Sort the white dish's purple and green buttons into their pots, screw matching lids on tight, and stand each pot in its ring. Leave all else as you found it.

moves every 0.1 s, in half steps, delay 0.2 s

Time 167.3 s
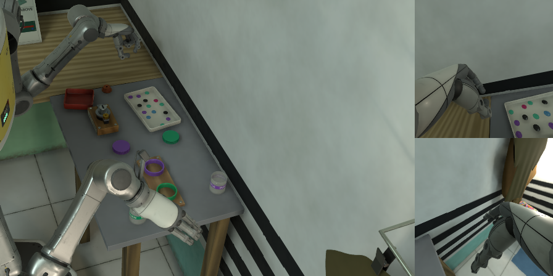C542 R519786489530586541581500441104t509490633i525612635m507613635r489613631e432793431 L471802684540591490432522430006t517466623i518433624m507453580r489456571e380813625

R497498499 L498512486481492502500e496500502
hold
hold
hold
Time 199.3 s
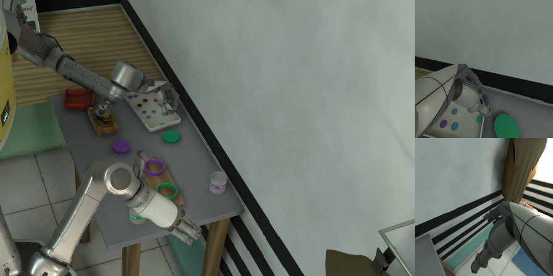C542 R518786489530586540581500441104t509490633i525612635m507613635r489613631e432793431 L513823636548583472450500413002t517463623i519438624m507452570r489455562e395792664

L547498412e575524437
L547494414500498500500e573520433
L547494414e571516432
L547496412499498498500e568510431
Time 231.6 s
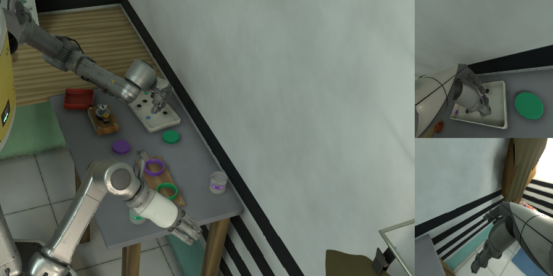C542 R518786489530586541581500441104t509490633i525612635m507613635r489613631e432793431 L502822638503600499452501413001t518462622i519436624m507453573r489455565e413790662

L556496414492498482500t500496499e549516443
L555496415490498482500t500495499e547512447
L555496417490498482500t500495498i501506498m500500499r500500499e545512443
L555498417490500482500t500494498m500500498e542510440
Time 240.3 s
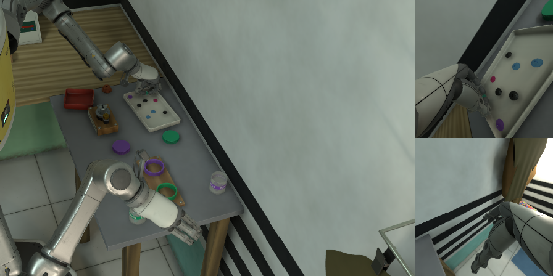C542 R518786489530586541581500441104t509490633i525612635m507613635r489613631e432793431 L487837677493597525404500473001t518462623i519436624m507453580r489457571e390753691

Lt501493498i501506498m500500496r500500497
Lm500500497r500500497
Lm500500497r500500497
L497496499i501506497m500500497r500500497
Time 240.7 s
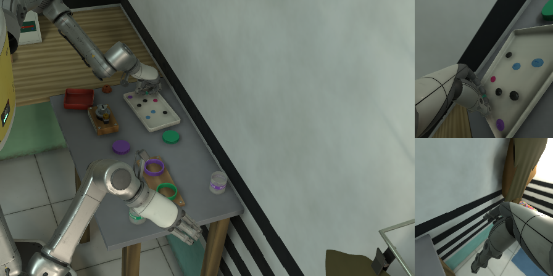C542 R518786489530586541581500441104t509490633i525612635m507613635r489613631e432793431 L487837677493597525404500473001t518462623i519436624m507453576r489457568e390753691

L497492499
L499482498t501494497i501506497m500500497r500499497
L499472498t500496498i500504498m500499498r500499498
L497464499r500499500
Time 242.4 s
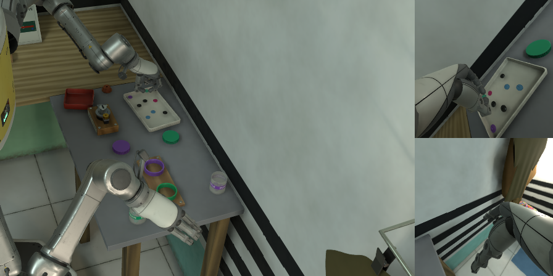C542 R518786489530586541581500441104t509490633i525612635m507613635r489613631e432793431 L487823660496599515403500474001t518462623i518436624m507453572r489455565e392748693

L501496393485502496500t500495499i501505498e534556472
L501496393485502496500t500495498i501506497r500500499e533560466
L503496392483500496500i501505498m500499499
L503496392483500496500i501506498r500499499
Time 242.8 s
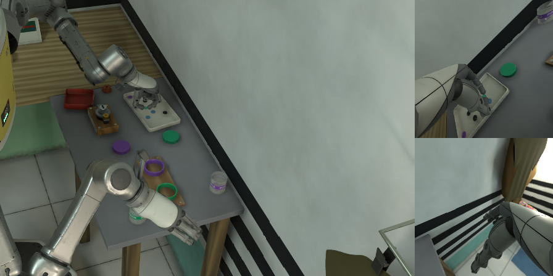C542 R518786489530586540581500441104t509490633i525612635m507613635r489613631e432793431 L488822636499600503403500474001t518462623i518436624m507453572r489455565e398761687

L502496390485502496500t500494498i501506497r500499499
L500498391485502496500m500500499r500499499e538562446
L501498393483502496500i501506497r500500499e538558442
L504498394483500496500e536558436
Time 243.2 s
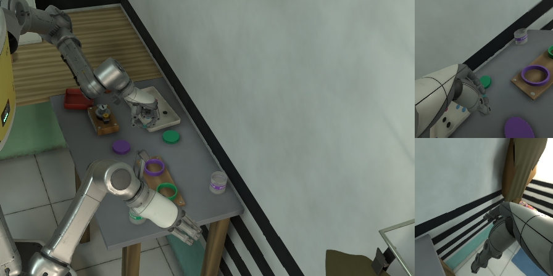C542 R518786489530586540581500441104t509490633i525612635m507613635r489613631e432793431 L489822612502600491403500475002t518462623i519436625m507452572r489455564e405776677

L503496392485500496500m500500499r500500499e536554432
L501496393485502496500e532552429
L502498394483502496500e529548426
L501498393483500496500e528544424
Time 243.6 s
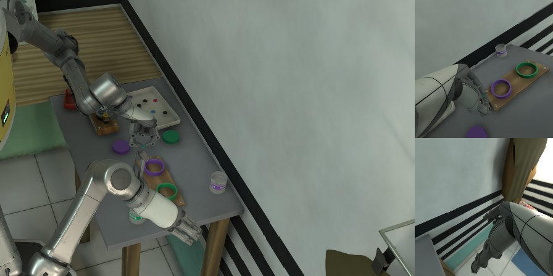C542 R518786489530586541581500441104t509490633i525612635m507613635r489613631e432793431 L490822588505598480403500475002t518462623i519436624m507452571r489455563e413789663

L501498393485500496500t500495498i501505498e526540421
L502498394484500494500m500500501r500500501e522536421
L502498394482502495500t500494498i501506497e518532422
L502498394485502496500e518528420
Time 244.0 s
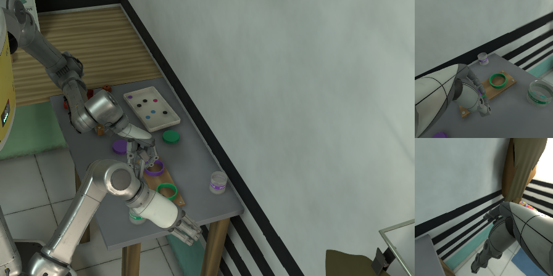C542 R518786489530586541581500441104t509490633i525612635m507613635r489613631e432793431 L491821563507595469403499476002t518462623i519436624m507452570r489454562e419799646

L502500399485500496500t500494498e514522422
L500510415483500496500t500495498i501505498e501518443
L500518439485500496500t500494498i501506498
L498514470489500496500i501507497m500500499r500500499
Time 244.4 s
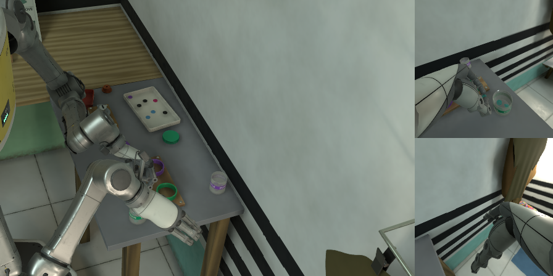C542 R518786489530586541581500441104t509490633i525612635m507613635r489613631e432793431 L492821540510590458403500476002t518462623i519436624m507452571r489454563e422805629

hold
Lt500495498i501506497
L499498503t500496499i501504498m500500501r500500501
Lm500500502
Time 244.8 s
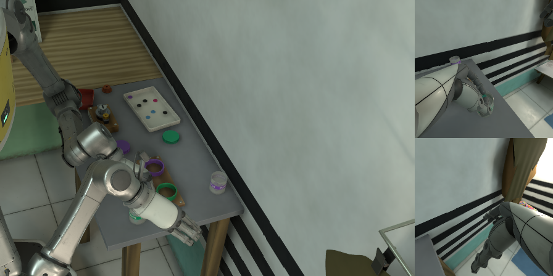C542 R518786489530586541581500441104t509490633i525612635m507613635r489613631e432793431 L492824531512587452403500476002t518462623i518436625m507452570r489454562e421807623

Lr500501502
L498498505t500496498m500500502r500501502
hold
hold
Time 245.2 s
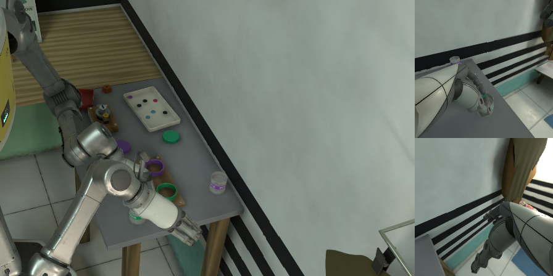C542 R518786489530586541581500441104t509490633i525612635m507613635r489613631e432793431 L492824531512587451403500476002t518462623i519436624m507452572r489455564e421807623

hold
L496496502t500497499i500503499
Lt500499500i500501500
L499496503t500501500i500499500
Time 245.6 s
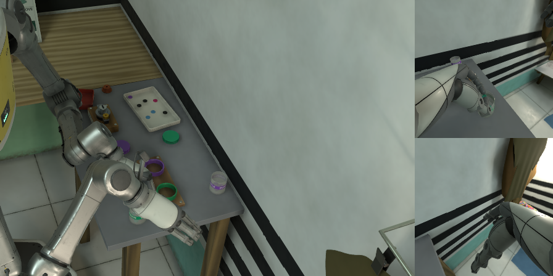C542 R518786489530586541581500441104t509490633i525612635m507613635r489613631e432793431 L492824531512587451403500476002t518462622i519436624m507452573r489455565e420807624

hold
L498500501t500502500i500498500
Lt499504500i499496500m500501503r500501503
L498500501t499507500i499494500m500501505r500501504
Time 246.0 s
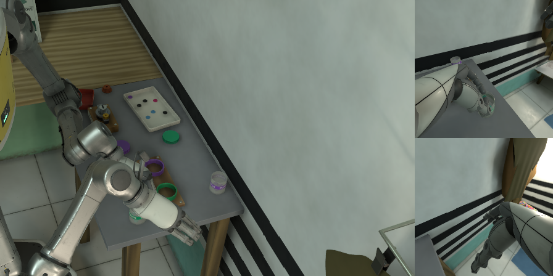C542 R518786489530586541581500441104t509490633i525612635m507613635r489613631e432793431 L492823531512587451403500476002t518462622i519435624m507452573r489455565e421807624

L498498505t499509500i499492499m500500505r500501505
L494488527500492500500t498510500i499490499m499500504
L490476552502484499500t498511500i498489499r500500502e482502519
L486482578502480499500t498511502i499489502r500500501e470500537
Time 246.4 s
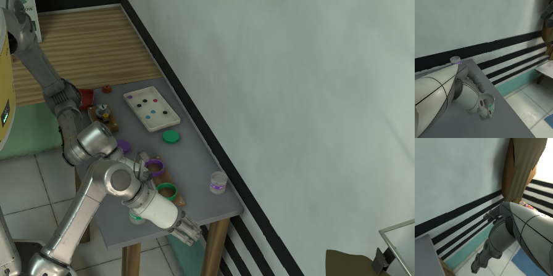C542 R518786489530586541581500441104t509490633i525612635m507613635r489613631e432793431 L492823531512587451403500476012t516469622i518429624m507453577r489457569e420807624

L486492598502478499500t497511505i499489505m500500501e458496553
L483498606502478499500t498511508i500490509e449492559
L483500606504478498500t497513509i500491509e448490560
L485502605504480498500t498507506i500494506e447486558
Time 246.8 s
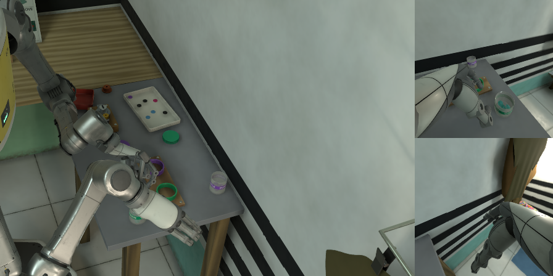C542 R518786489530586541581500441104t509490633i525612635m507613635r489613631e432793431 L490820547519587454407501463032t514482625i516415626m506453580r489457571e413807632

L485502605504480498500e444484557
L485502605502478499500e445480555
L484502603502478499500e446478552
L484500603504480498500e447474549
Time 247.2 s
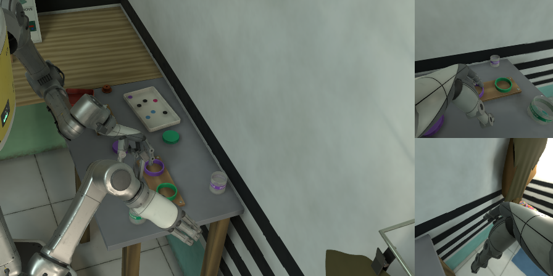C542 R518786489530586541581500441104t509490633i525612635m507613635r489613631e432793431 L487821570526588460414502449048t511493634i516405635m506453580r489457571e401804645

L484500603504478498500e447470547
L486502602504478498500e448468545
L486502602504480498500e449468542
L486500602502478499500e450466541
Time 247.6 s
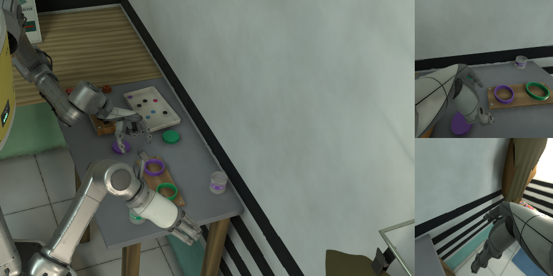C542 R518786489530586541581500441104t509490633i525612635m507613635r489613631e432793431 L484821593533588465423504436048t511493634i516405635m506453580r489457571e388798657

L485500600502478499500e453464538
L483502601504478498500e454462533
L483500601504478498500e456464530
L486500602504478498500e459464527
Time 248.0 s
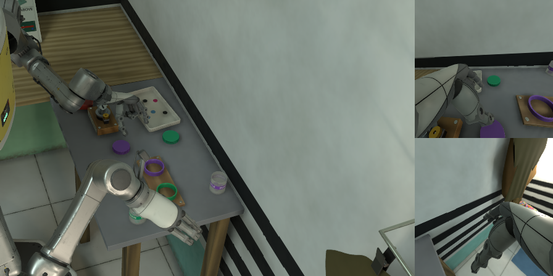C542 R518786489530586541581500441104t509490633i525612635m507613635r489613631e432793431 L482821616538588472434505425048t511493634i516405635m506453580r489457571e377790666

L486502602504480498500e462464523
L486502602504480498500e466466522
L485500600504478498500e469468518
L485500600504478498500e473470514
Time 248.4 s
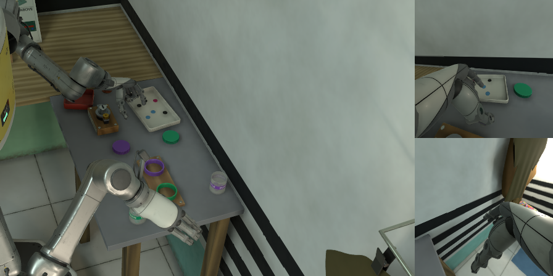C542 R518786489530586541581500441104t509490633i525612635m507613635r489613631e432793431 L479822639543588480446507416048t511493634i516405635m506453580r489457571e367781673

L485500600504478498500e475474513
L485502600504478498500e481478511
L485504596504478498500e485484506
L487514575504478498500e494502496
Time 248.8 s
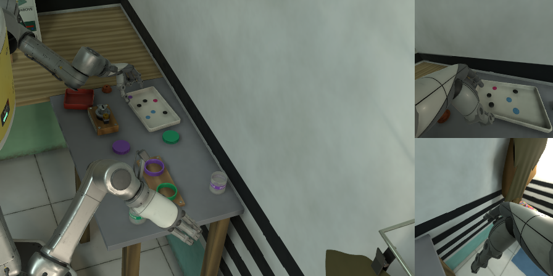C542 R518786489530586541581500441104t509490633i525612635m507613635r489613631e432793431 L476822662546588488460508409048t511493634i516405635m506453580r489457571e361774677

L492522552504480498500
L496516526502488499500
hold
hold
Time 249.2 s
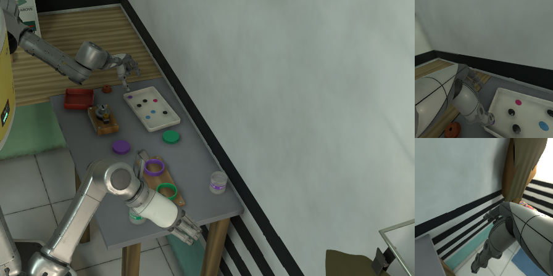C542 R518786489530586541581500441104t509490633i525612635m507613635r489613631e432793431 L474826680548588497475510404048t511493634i516405635m506453580r489457571e358773676

hold
hold
hold
L498498496
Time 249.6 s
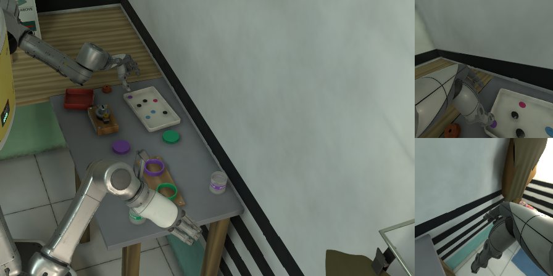C542 R518786489530586541581500441104t509490633i525612635m507613635r489613631e432793431 L474826681548588498477510403048t511493634i516405635m506453580r489457571e358774676

hold
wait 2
L497508499
L497518499
L497518499
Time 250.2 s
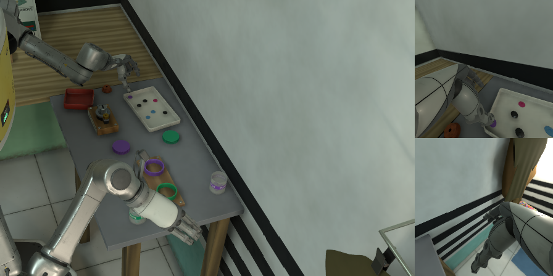C542 R518786489530586541581500441104t509490633i525612635m507613635r489613631e432793431 L474826680548588498477510403048t511493634i516405635m506453580r489457571e358774676

L500514500
L511506500
L520500500
L524498500e528504505
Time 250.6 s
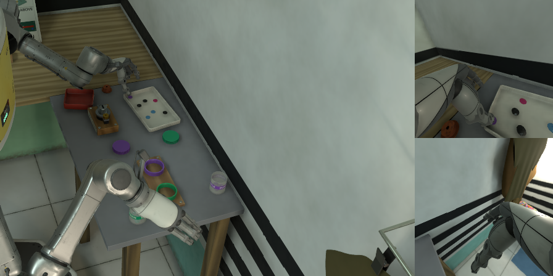C542 R518786489530586541581500441104t509490633i525612635m507613635r489613631e432793431 L474830681548588498477510403048t511493634i516405635m506453580r489457571e358776674

L526498500
L526498500
L522496501
L512492501
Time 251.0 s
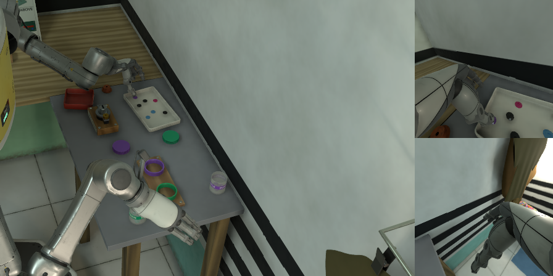C542 R518786489530586541581500441104t509490633i525612635m507613635r489613631e432793431 L479831681548588498477510403048t511493634i516405635m506453580r489457571e363778675

L502486499
L499474498
L497468499e506484513
L497478499
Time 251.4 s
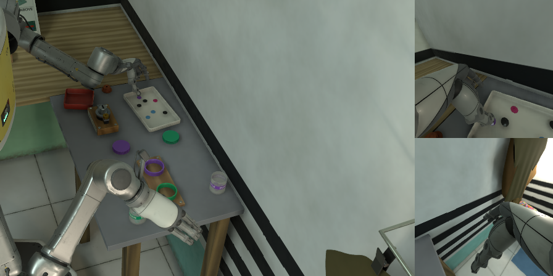C542 R518786489530586541581500441104t509490633i525612635m507613635r489613631e432793431 L483830681548588498477510403048t511493634i516405635m506453580r489457571e366778675

hold
L499496498
hold
Lt500498498i500502498
L497492499501502502500t501495495i500506495
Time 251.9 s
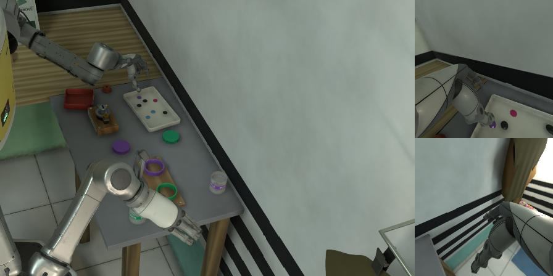C542 R518786489530586541581500441104t509490633i525612635m507613635r489613631e432793431 L483825681548588498477510403048t511493634i516405635m506453580r489457571e366776677

L497486499499506503500t502492492i500508492
L496486495497508503500t502490490i500509490
L492490491496508502500t503490493i501510493
L488496488496508502500t502491497i501510497
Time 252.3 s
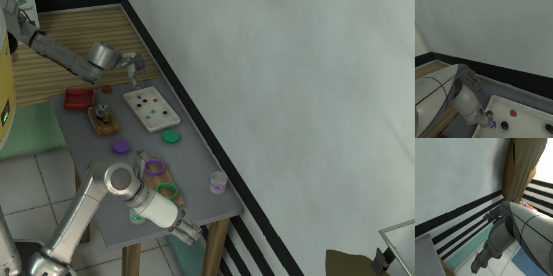C542 R518786489530586541581500441104t509490633i525612635m507613635r489613631e432793431 L482824681547588497475510404039t513487629i516412630m506453580r489457571e366774678

L486500484497506503500t501493499i501510500
L488504481497506503500i501510500
L486508484497508503500t501497500i501505500
L487508486497508503500t501497500i501506500
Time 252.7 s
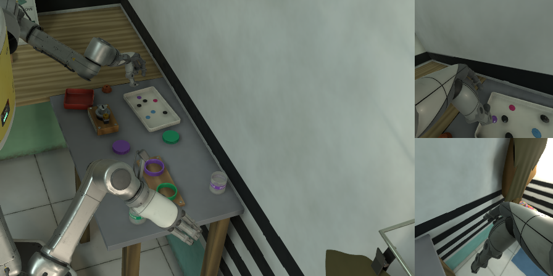C542 R518786489530586541581500441104t509490633i525612635m507613635r489613631e432793431 L480823679545589492469507405021t515476622i517424624m506453580r489457571e364772679

L487508486496508502500t501495500
L489510485498508501500
L490510487499508503500t501495500
L492510491497508503500t501495500
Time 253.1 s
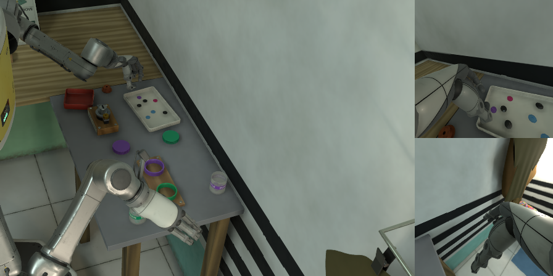C542 R518786489530586541581500441104t509490633i525612635m507613635r489613631e432793431 L478826675542590487464504407013t516472622i518432624m506453580r489457571e362770679

L495510493497508503500t500497499i500505498e502486510
L497510497497508503500t500499500i500501500
L497508499496506502500t500499500
L497504499498504501500
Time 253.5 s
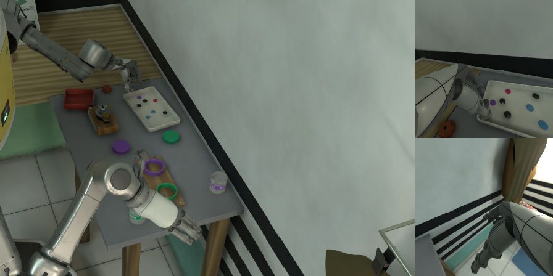C542 R518786489530586541581500441104t509490633i525612635m507613635r489613631e432793431 L476828673539590484458502409007t517466622i518433624m507453580r489457571e361769680

hold
hold
L514504492
L525514487
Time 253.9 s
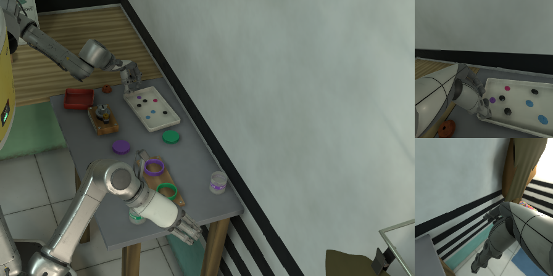C542 R518786489530586541581500441104t509490633i525612635m507613635r489613631e432793431 L476830673538591481455500411006t517465622i519434624m507453580r489457571e361767681

L520520487
L511522491
L503520497
L499516498
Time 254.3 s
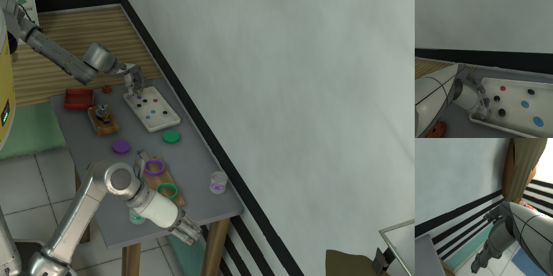C542 R518786489530586540581500441104t509490633i525612635m507613635r489613631e432793431 L480833671538591481455500411006t517465622i519434624m507453580r489457571e365772679

L497508499
hold
hold
hold
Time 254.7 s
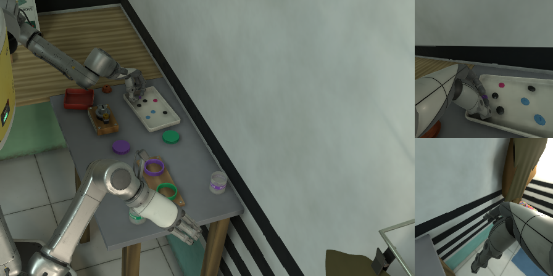C542 R518786489530586541581500441104t509490633i525612635m507613635r489613631e432793431 L481837671538591481455500411006t517465622i519434624m507453580r489457571e365774678

Lt500497501i500504500
Lt501496501i501505500
Lt501495500i501506500
Lt501494500i500506500
L499498498t501497499i500502499
Lt501494498i501505497m500500498r500500498
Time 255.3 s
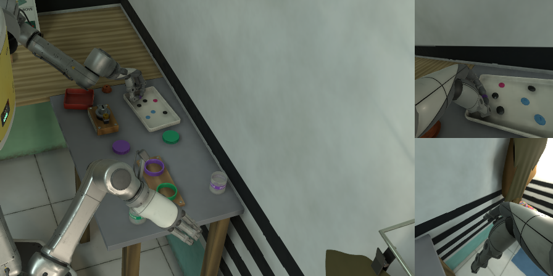C542 R518786489530586541581500441104t509490633i525612635m507613635r489613631e432793431 L481837671538591481455500411001t517462623i519437625m507453580r489457571e365774678

Lt501494497i501506496m500500496r500500497
Lr500500497
L499494498m500500497r500500497
L499488498m500500497r500500497e506490508
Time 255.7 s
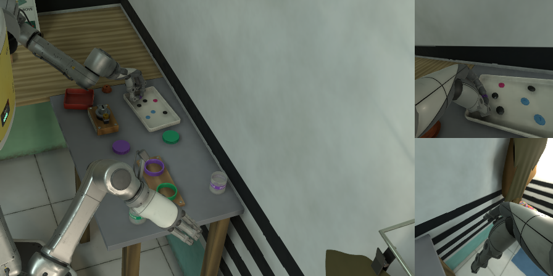C542 R518786489530586541581500441104t509490633i525612635m507613635r489613631e432793431 L481837671538591481455500411000t518462623i519437624m507453578r489457569e365774678

L497478499
L497470499m500500497r500499497
L497464499m500500497r500499497
L499460498
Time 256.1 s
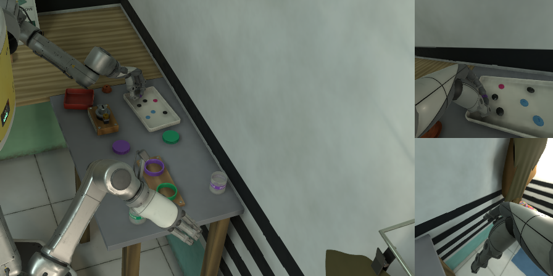C542 R518786489530586541581500441104t509490633i525612635m507613635r489613631e432793431 L481834671538591481455500411001t517462623i519438624m507453574r489457566e366772679

L499466498t501493497m500499498r500499498
hold
hold
hold
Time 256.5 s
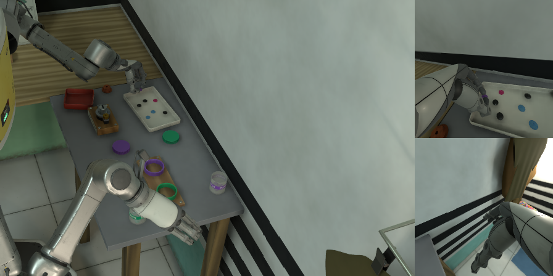C542 R518786489530586541581500441104t509490633i525612635m507613635r489613631e432793431 L481827671538591481455500411001t517462623i519438624m507453571r489455563e366769681

L513484479
L527472458499500498500e537514499
L542476436498500496500e554532489
L552488420498500496500e566552476
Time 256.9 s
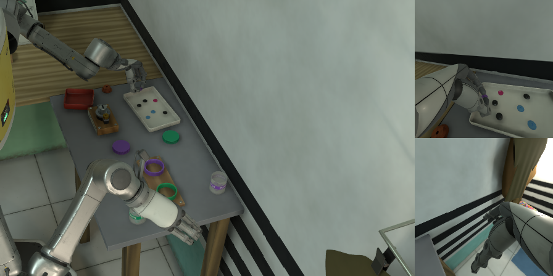C542 R518786489530586540581500441104t509490633i525612635m507613635r489613631e432793431 L482826669538591481455500411001t517462623i519438624m507452570r489455562e367769681

L556494414498500496500e574560465
L556496414498500496500e576558460
L556496414498500496500e578554455
L556496414e579550452
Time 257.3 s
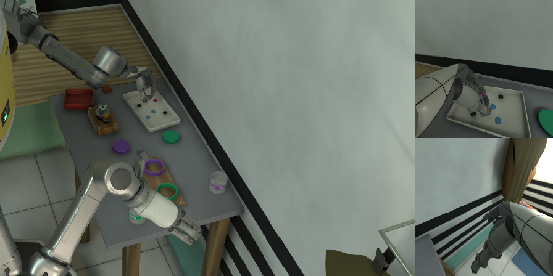C542 R518786489530586540581500441104t509490633i525612635m507613635r489613631e432793431 L493823653540589480455500410001t517462623i519438624m507452570r489455562e380779677

L556496414498500496500e580544448
L556496414498500496500e578540444
L555496415497500497500e577534442
L555496415497502497500t500493498m500500499r500499500e575528441
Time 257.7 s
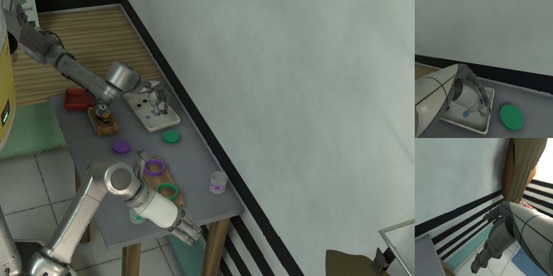C542 R518786489530586540581500441104t509490633i525612635m507613635r489613631e432793431 L506822635542588479456500410001t517462623i519438624m507452570r489455562e397790666

L555496417498502496500e573524437
L557496416498500496500e574518435
L555496415498500496500e571514434
L555496415498500496500t500493497i501505498e569508433
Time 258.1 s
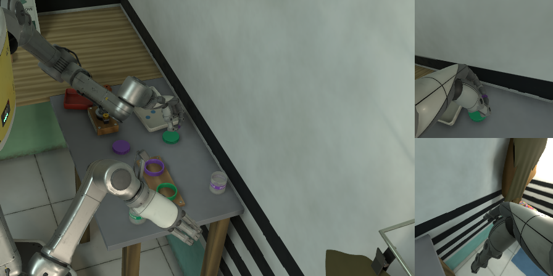C542 R518786489530586540580500441104t509490633i525612635m507613635r489613631e432793431 L518822616544587478455500411001t517462623i519438624m507452570r489454562e413797653

L555496417498500496500e566504432
L555496417498500496500t500493497e565500430
L555498417498500496500t500493497e563496429
L555496417498500496500t500493498e560490428
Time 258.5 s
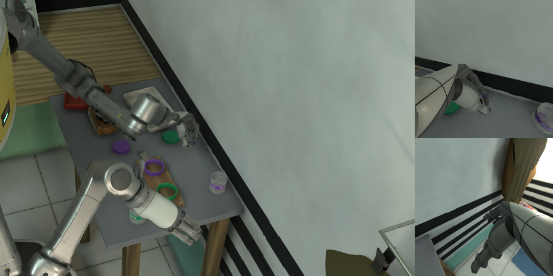C542 R518786489530586541580500441104t509490633i525612635m507613635r489613631e432793431 L531821597546586477456500410001t517462623i519438624m507452569r489454562e429799638

L555496417498500495500t500493498e556486428
L552500420t500493498e552484429
L542508436497500497500t500493497e540486441
L530514454497500497500t500493497
